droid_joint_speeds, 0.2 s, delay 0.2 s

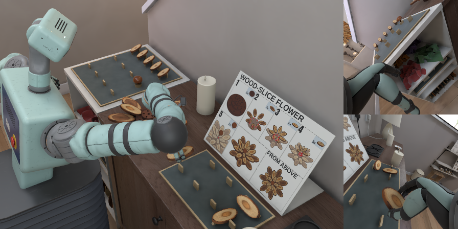R joints 116 79 -98 133 -141 139 -39, 413 -299 942, 30 -7 -95, -39 -92 -6, 38, tips 13 11 105, 19 62 105, 4 62 105. L joints -53 31 54 134 101 -68 -4, 179 491 809, 0 0 -100, -100 0 0, 81, tips 13 10 103, 18 -89 104, 3 -90 105. Torso joints 162. Base. Camera -66 -1066 1816, 40 68 -62, 86 -51 -1

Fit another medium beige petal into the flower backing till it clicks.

[-0.30, -0.64, 0.55, -0.20, 0.36, 0.27, 1.07, 0.71, 0.000, 0.000, 0.000, 0.000, 0.000, 0.000, 0.000, 0.000, 0.000, 0.00, 0.00, 0.00, 0.00, 0.00, 0.00, 0.00, 0.00, 0.000, 0.000, 0.000, 0.000, 0.000, 0.000, 0.000, 0.000, 0.000, -0.001, 0.000, 0.000, 0.00]
